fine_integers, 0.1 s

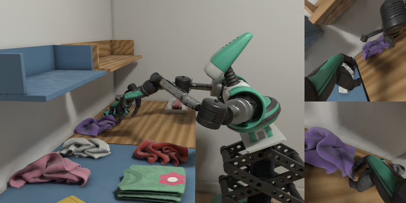R 778 -11 27, 9 -5 -99, 87 -48 10, 34, tips 15 22 124, 24 71 125, 6 71 125, -10 40 66, -21 39 59. L 652 216 140, 25 -2 -97, -96 8 -25, 32, tips 15 -24 124, 24 -70 125, 6 -70 126, -10 -40 66, -21 -39 59. Base. Camera 339 1505 511, 15 -96 -23, -99 -15 0
77771,-1059,2737,26269,15582,826,3392,1497,2220,12433,2352,7107,12527,628,7116,12519,-967,3982,6590,-2126,3913,5940,65198,21608,14026,-20019,21694,-2756,3175,1530,-2351,12401,2367,-7042,12518,625,-7010,12554,-966,-4004,6571,-2105,-3914,5949,0,0,0

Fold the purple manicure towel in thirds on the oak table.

77972,-988,1856,26313,15598,810,3416,1508,2197,12435,2350,7113,12525,625,7122,12515,-977,3962,6554,-2105,3914,5944,65179,21590,14054,-20015,21696,-2761,3182,1543,-2367,12423,2365,-7002,12552,623,-7017,12551,-969,-3997,6541,-2168,-3918,5894,13,4,2
